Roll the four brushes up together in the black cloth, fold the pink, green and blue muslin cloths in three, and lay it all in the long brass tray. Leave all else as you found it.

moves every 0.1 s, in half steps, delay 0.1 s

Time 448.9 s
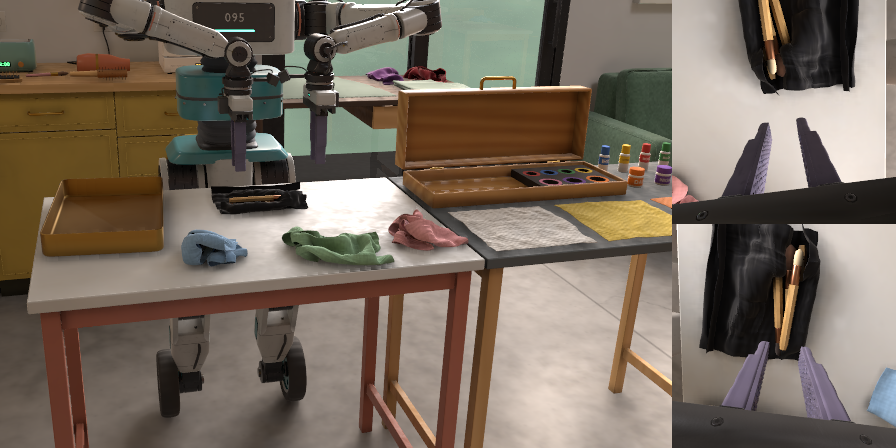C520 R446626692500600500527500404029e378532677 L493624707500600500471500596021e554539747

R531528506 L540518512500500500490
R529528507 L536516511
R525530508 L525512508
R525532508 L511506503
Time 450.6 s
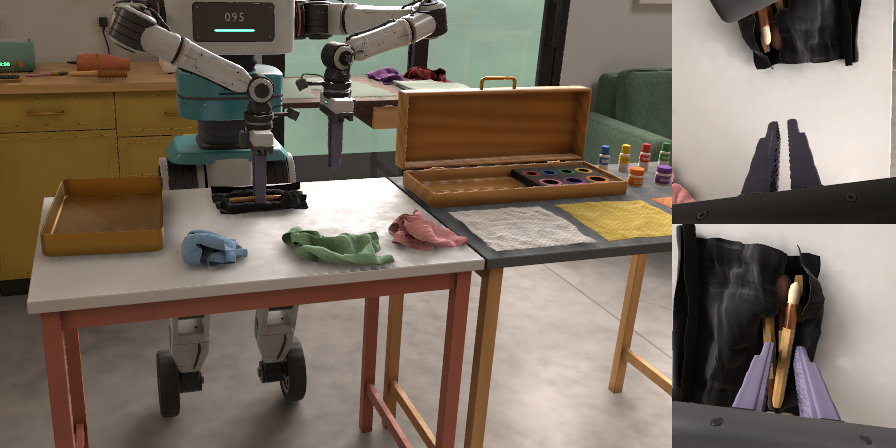C520 R456645695500600500526500403025e391545677 L501628709500600500471500596011e558542754

hold
hold
hold
R500500500500500500496
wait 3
R500500500500500500496
hold
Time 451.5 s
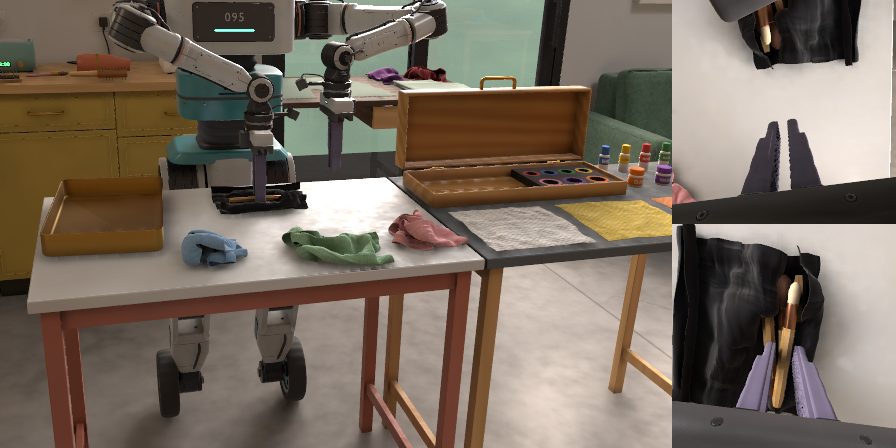C520 R456645695500600500526500403017e391545677 L501628709500600500471500596011e558542754

R500500500500500500496
hold
R500500500500500500496
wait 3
R498480501
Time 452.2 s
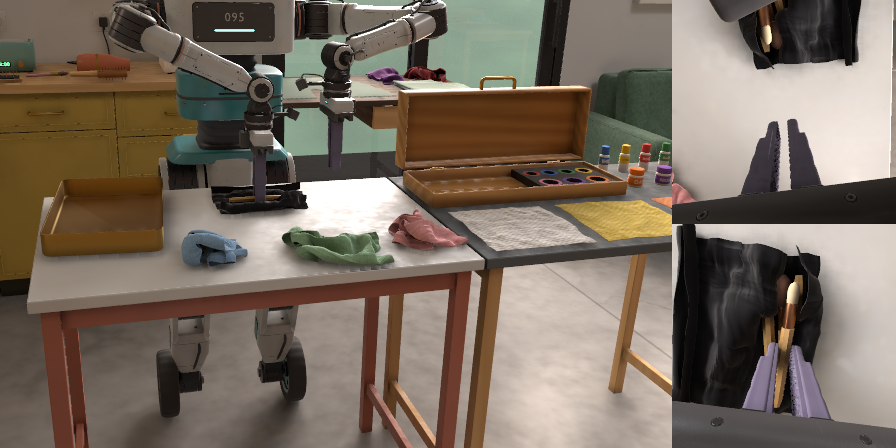C520 R456645695500600500526500403014e391545677 L501628709500600500471500596011e558542754

R498462501
R498460499
R495466497500498500500
R489476497500484500500
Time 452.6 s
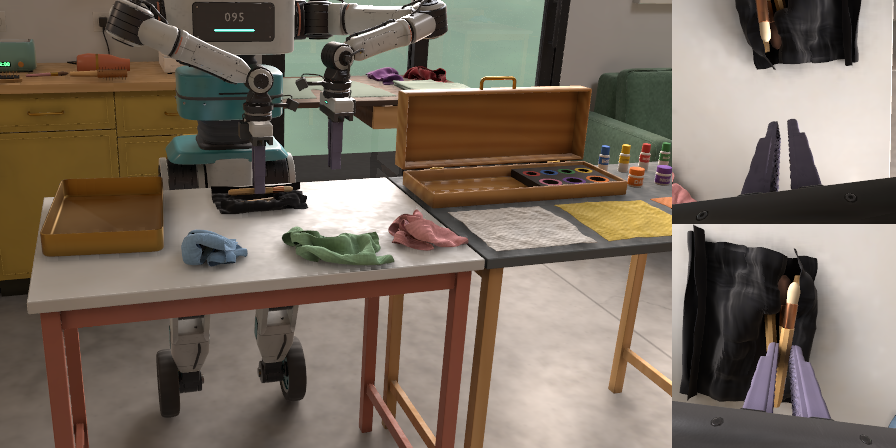C520 R456638694500600500526500403014e388540677 L501628709500600500471500596011e558542754

R481484493500470500500
R470488489501466502500
R461490487501466502500
R454490483500466500500
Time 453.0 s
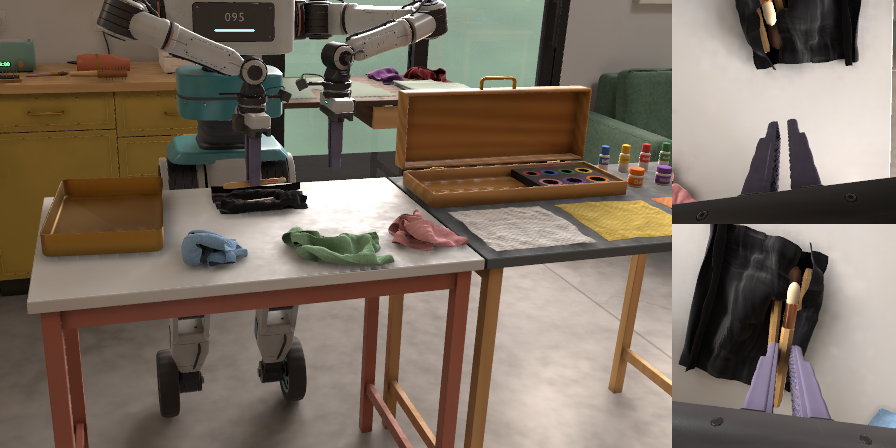C520 R449634692500600500549500413014e382538676 L501628709500600500471500596011e558542754

R447490481500464500500
R443492480500464500500e442488499
R441494481501466502500e440486501
R443496480501466502500e447492504
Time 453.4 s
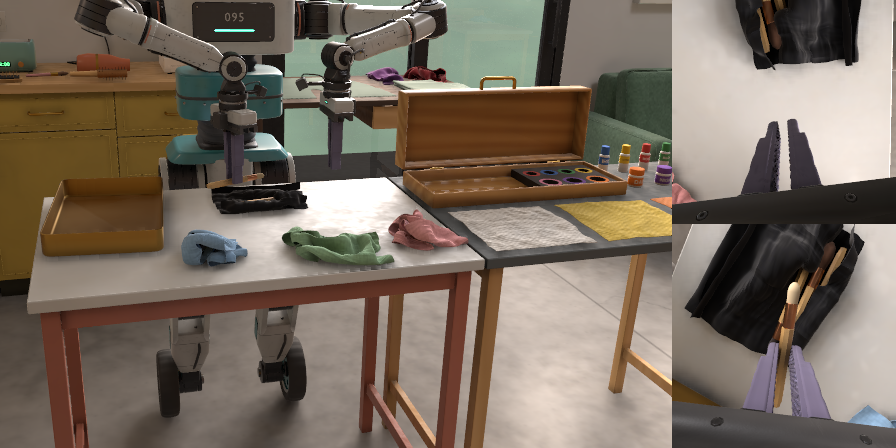C520 R437632688500600500570500429014e369535676 L501628709500600500471500596011e558542754

R447496481501464502500e450492505
R454498483500464500500
R459498486500466500500
R465500486500466500500
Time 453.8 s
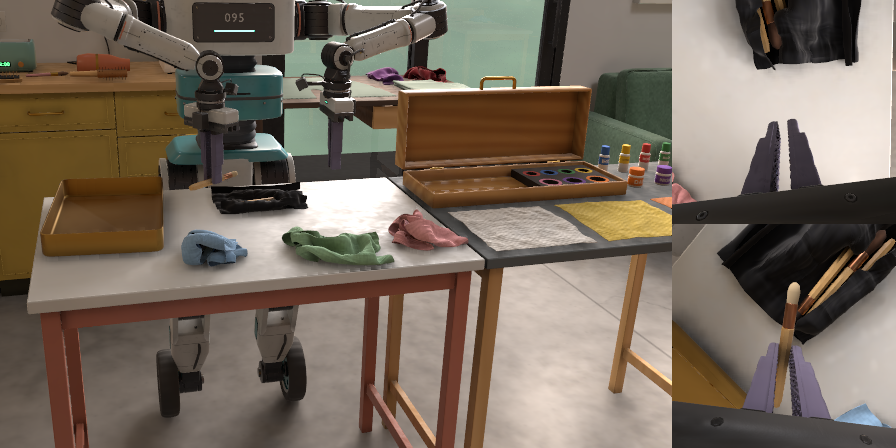C520 R428632685500600500585500448014e358535677 L501628709500600500471500596011e558542754

R470502487501466502500
R472506489499466502500
R475508490498466501500
R475508490500466500500
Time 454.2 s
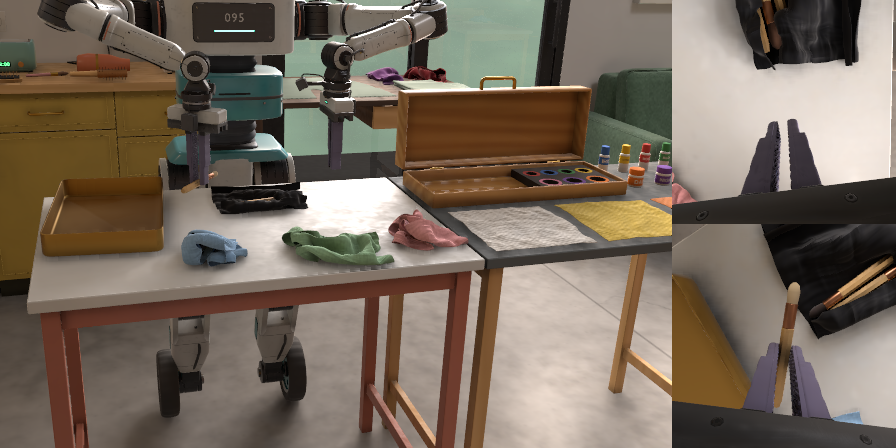C520 R421632682500600500596500472014e352535679 L501628709500600500471500596011e558542754

R475510490500466500500
R477512490500466500500
R479514491500466500500
R481514493500468500500
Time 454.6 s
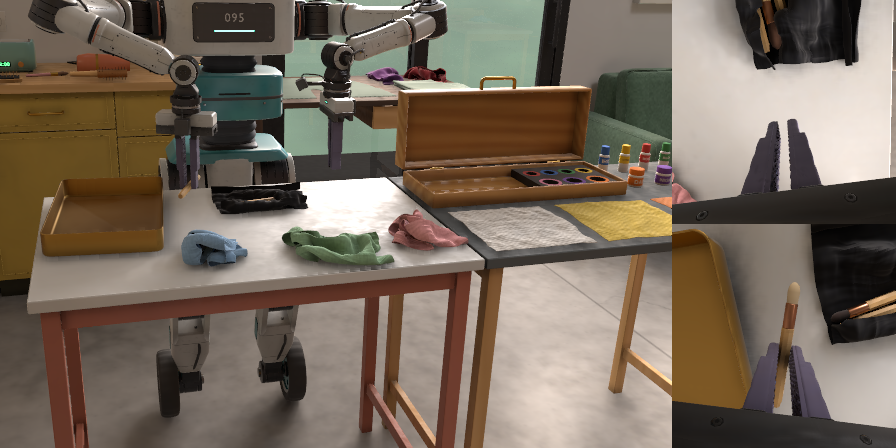C520 R416635680500600500600500498014e347537680 L501628709500600500471500596011e558542754

R486516493500466500500e492500502
R490516494500466500500
R493518496498470501500
R496524499500482500500
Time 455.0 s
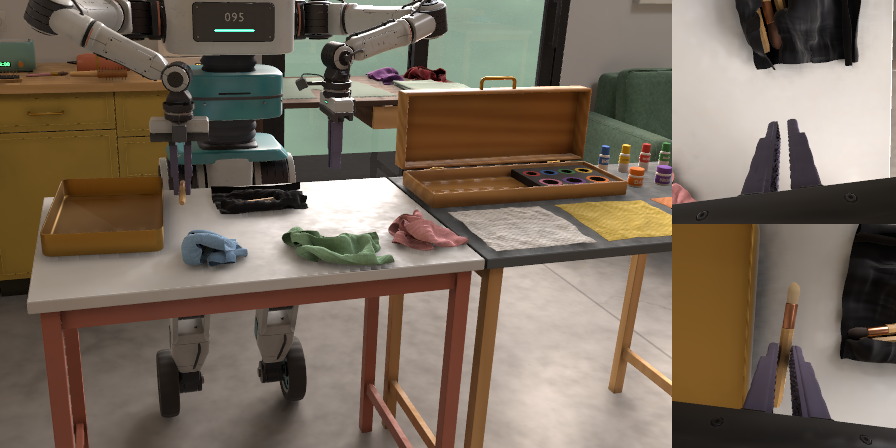C520 R413639679500600500597500526014e345538680 L501628709500600500471500596011e558542754

R498528501500494500500
R498534499
R498536501500500500500
R500530500
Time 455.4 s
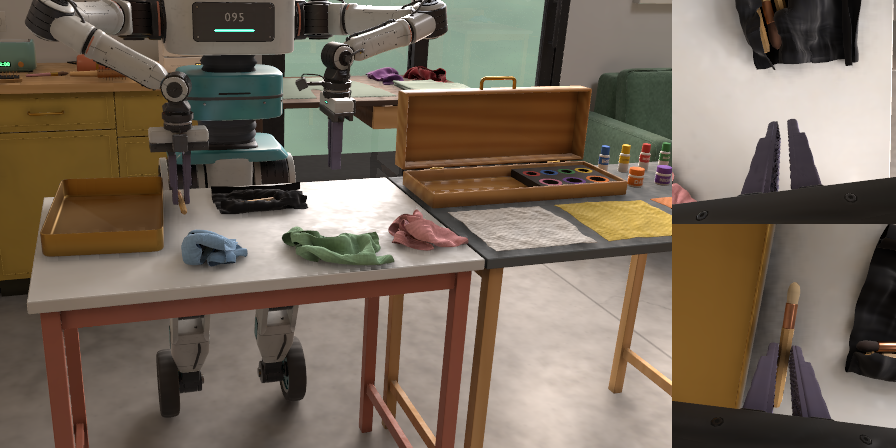C520 R412645679500600500596500528014e347542679 L501628709500600500471500596011e558542754

R500522500
R499512498
hold
hold
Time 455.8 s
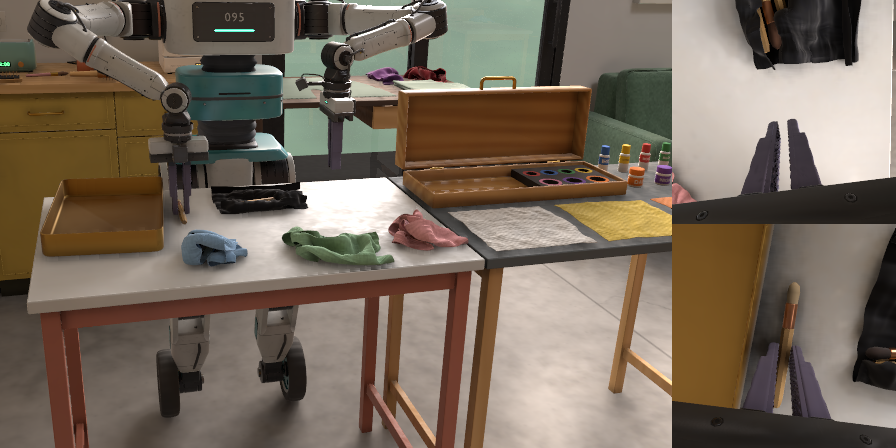C520 R412649678500600500596500529014e347544679 L501628709500600500471500596011e558542754

R500502500500500500510 L498502501
L494504502
L491504505
R500498500 L489504505
R501484502 L489504505
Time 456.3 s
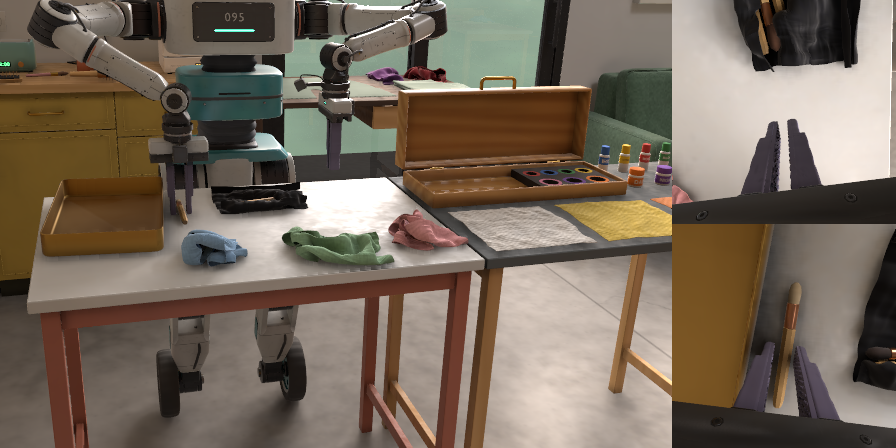C520 R412649678500600500596500529024e347544679 L500628710500600500471500596011e558542753

R501470502 L489504507
R502460499 L489504507
R504458501500502500500 L489504507
R505466503500514500500 L489504505
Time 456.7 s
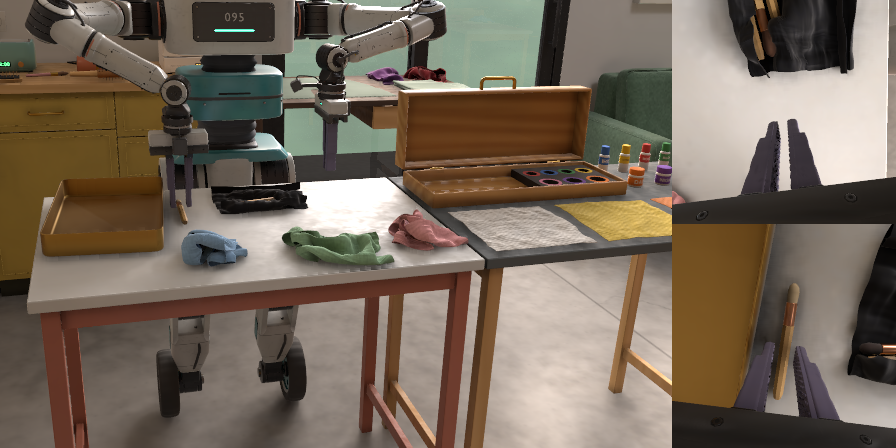C520 R412642679500600500596500528024e345540680 L497629711500600500471500596011e557542752

R509474504500528500500e506482500 L489504505
R515480509500534500500 L491504505
R522482511500534500500 L493502504
R526482514500534500500
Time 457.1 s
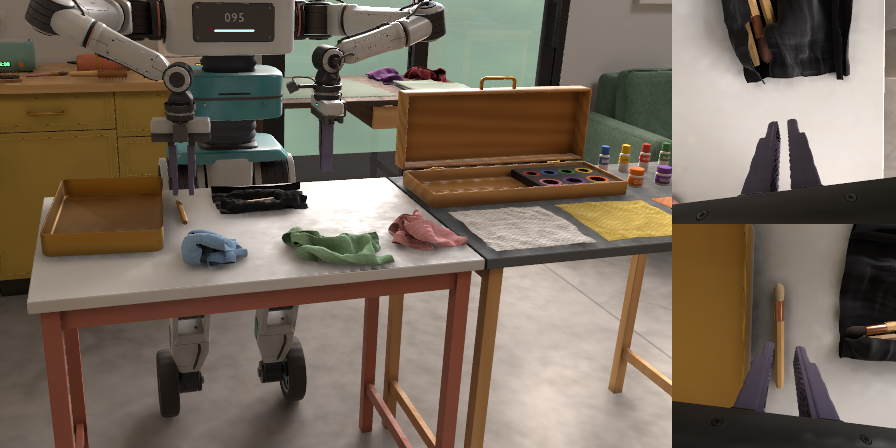C520 R415637680500600500600500508024e348537679 L495630712500600500471500596011e557543750

R529484515500534500500
R531486517502534499500
R531488517502534499500
R534490518500534500500
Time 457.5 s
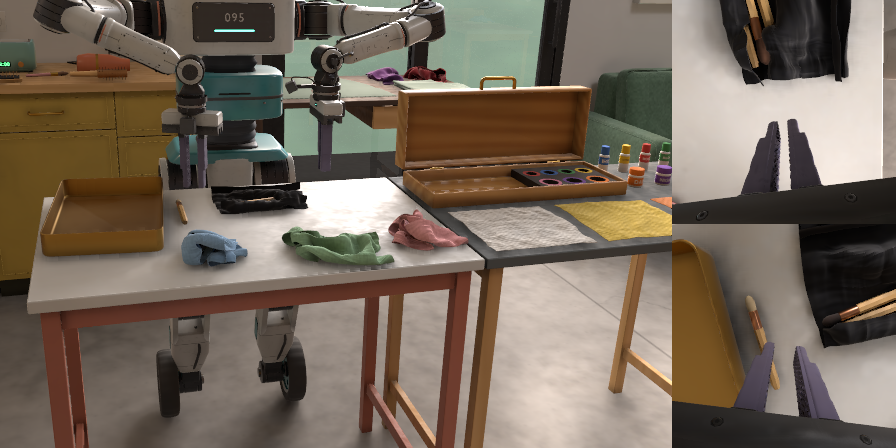C520 R422633684500600500598500479024e354536678 L495630713500600500471500596011e557543750

R534492518500534500500
R531494517500534500500
R529496517500534500500e532494496
R529500515500534500500e530494496
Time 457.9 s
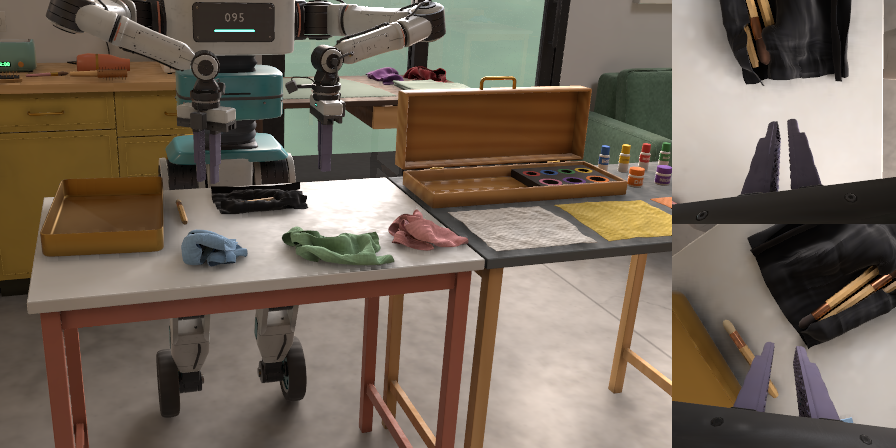C520 R429632687500600500590500457024e361535677 L495630713500600500471500596011e557543750

R528500513500534500500e528496497
R526500514500534500500
R526500514500534500500
R526502514499536498500 L500502500
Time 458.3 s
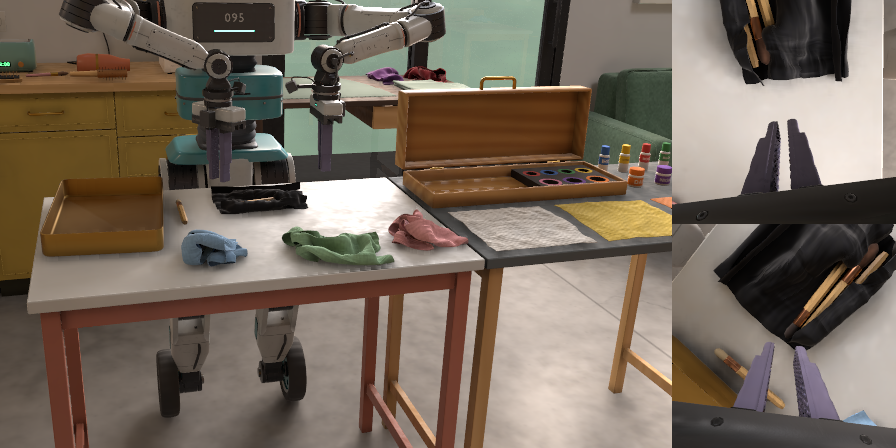C520 R435632690499600500576500435024e368535676 L495630712500600500471500596011e557543750

R526502514499536498500
R528502513502534499500
R528502513502534499500
R526504512500536500500
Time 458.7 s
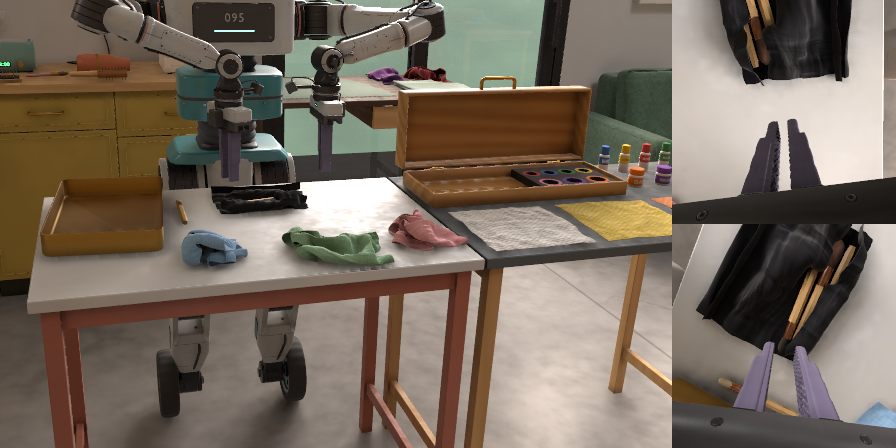C520 R441632693500600500556500417024e374536676 L495630713500600500471500596011e557543750

R524506512500534500500
R515504509500520500500
hold
hold
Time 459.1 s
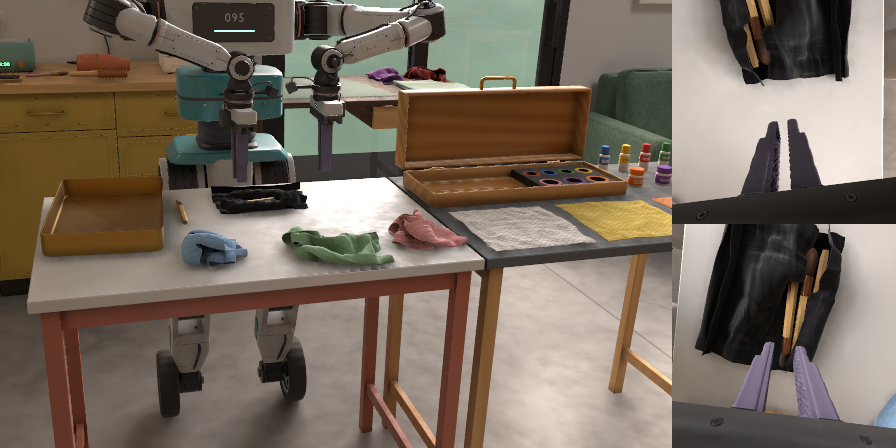C520 R445633695499600500538500408024e378537676 L495630713500600500471500596011e557543750

hold
R505506503500500500495 L479508499496500509503
R510512508500500500489 L458516499494500518497
R511516510 L454520500494500522500e505512509
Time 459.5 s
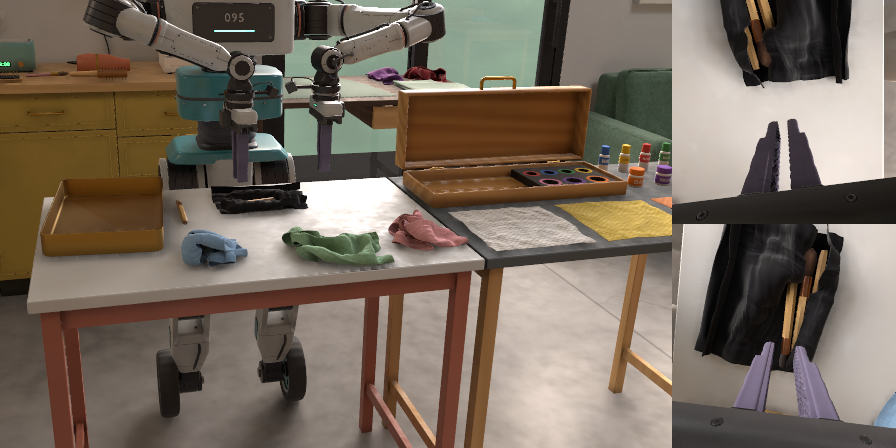C520 R446634696500600500538500408024e380538676 L490632712493600498471500596011e557545751

R510516506500500500484 L458520499494500522496e508516514
R507518504 L464522497494500522500e509522518
R507518504499500498493e515506502 L468524498494500522495
R505518503 L475524498494500522500
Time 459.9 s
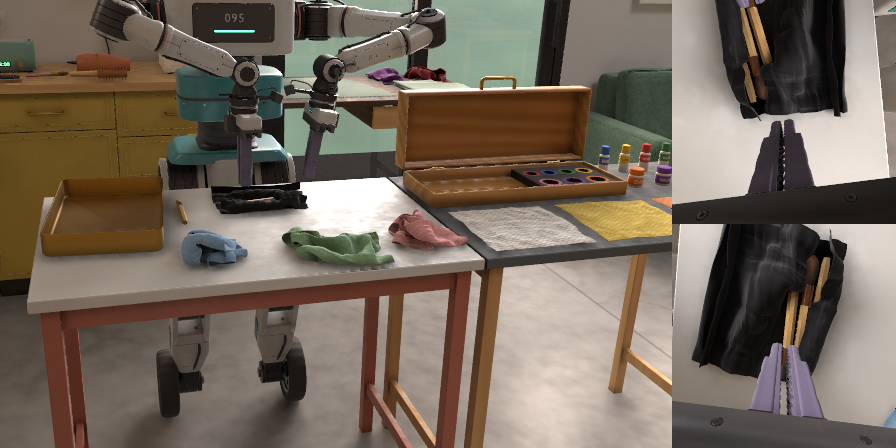C520 R448638697500600500538500408000e383540676 L483636712479598494471500596000e559549754

R502518501500500500500 L481526499493500520500
R501522502 L483532498495500514500
R500522500 L487532497
R500522500 L489530499
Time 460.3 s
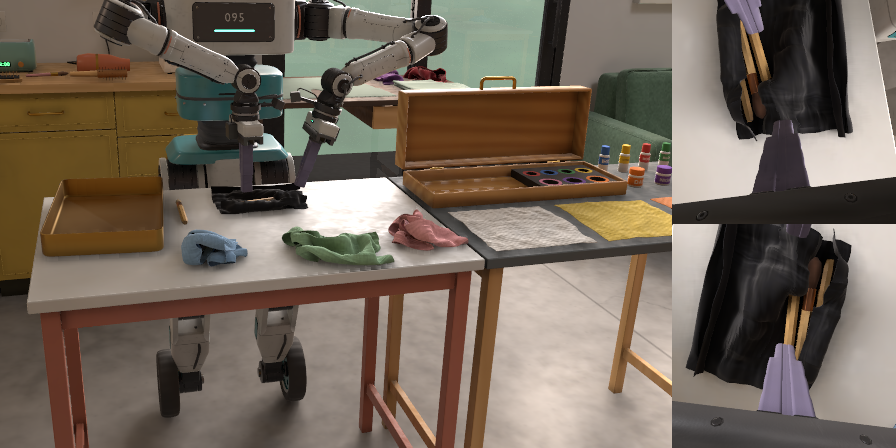C520 R448642697500600500538500408000e384542676 L479643712467594490471500596000e559554756

R500518500 L494528500
R500514500 L498522499
R500510500 L498516501
R500508500 L500510500
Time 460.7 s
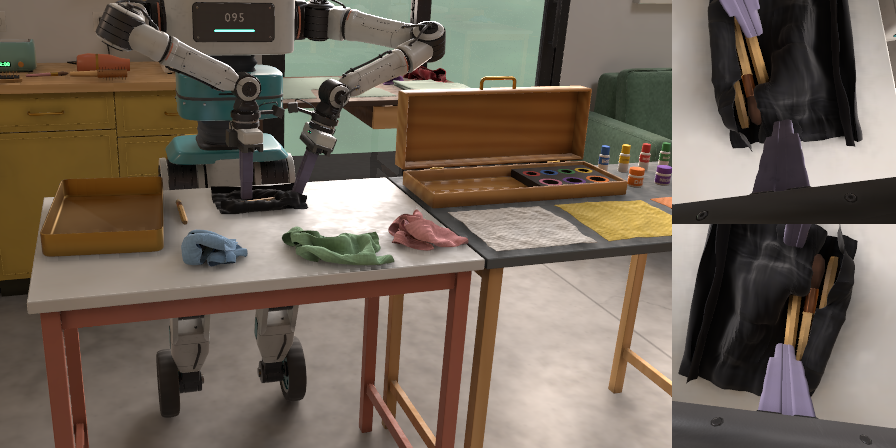C520 R448646697500600500538500408000e385544676 L477648711467594490471500596000e558556755

L502506499
R500502500
hold
hold
hold
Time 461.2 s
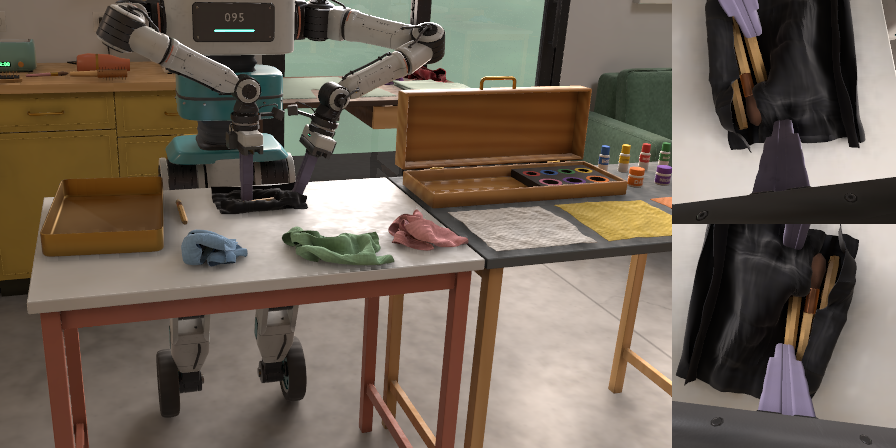C520 R448646697500600500538500408000e385545676 L477649711467594490471500596000e558557755

R498502501 L500504500
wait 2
R498502499
R493502498
R491502496
R488502495
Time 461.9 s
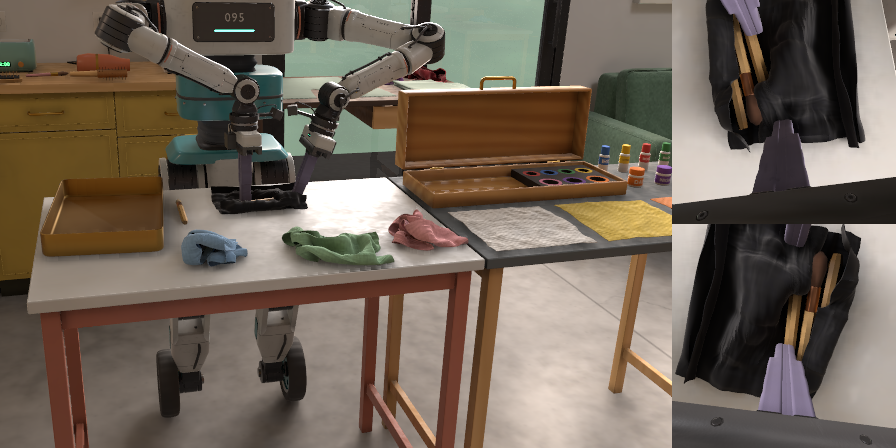C520 R447646697500600500538500408000e384545676 L477649711467594490471500596000e558557755

R486502493
R484502494
R482502494 L502504501
R482502494
